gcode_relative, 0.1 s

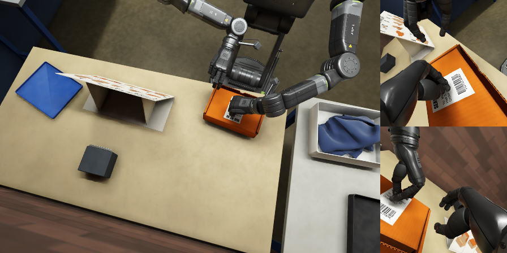R 483 -105 977, 47 -7 -88, 88 1 47, 38, tips 15 20 124, 23 74 126, 6 74 125, -10 40 66, -21 39 59. L 528 10 904, -10 0 -99, 1 100 0, 0, tips 14 -57 119, 21 -45 123, 4 -45 121, -13 -51 122, -27 -53 109. Base. Camera 964 -21 1818, -29 -14 -95, -38 93 -2

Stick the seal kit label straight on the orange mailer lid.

T1 G91 G1 X0.1 Y-15.8 Z-1.7 A2.3 B3.2 C0.5 S44.2
T1 M100 (thumb) 0.0 2.8 0.0
T1 M100 (index) 0.0 -2.8 0.0
T1 M100 (middle) 0.0 -2.8 0.0
T2 G91 G1 X-0.9 Y0.2 Z-2.6
